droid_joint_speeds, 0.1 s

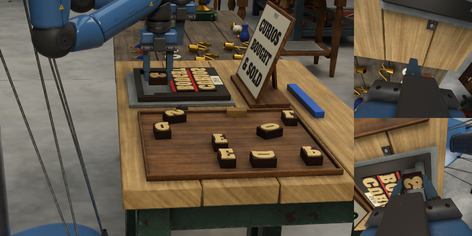R joints -28 -5 114 0 -109 126, 358 -63 66, 0 1 -100, -99 13 0, 49. L joints 5 11 98 0 -109 -102, 496 250 81, 0 0 -100, -99 13 0, 0. Torso joints 739. Base. Camera 39 -1546 536, 23 90 -36, 97 -24 2

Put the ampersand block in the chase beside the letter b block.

[0.00, -0.03, -0.14, 0.00, 0.16, 0.00, 0.59, 0.00, 0.00, -0.01, 0.00, 0.00, 0.00, 1.00, -0.001, 0.000, 0.000, 0.00]
